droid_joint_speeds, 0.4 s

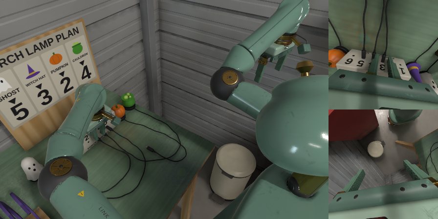R joints 114 -23 65 108 6 151 26, 405 -402 1112, 0 0 -100, 0 100 0, 110. L joints 108 18 -102 57 122 -96 86, 674 173 923, 14 5 -99, -32 95 1, 24. Torso joints 244. Base. Camera 102 265 1551, 59 -41 -69, -58 -81 -2

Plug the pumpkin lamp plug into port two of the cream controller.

[0.00, 0.00, 0.00, 0.00, 0.00, 0.00, 0.00, 0.00, 0.18, 0.01, -0.19, 0.76, -0.02, 0.16, 0.71, 0.78, -0.001, 0.000, 0.000, 0.000]
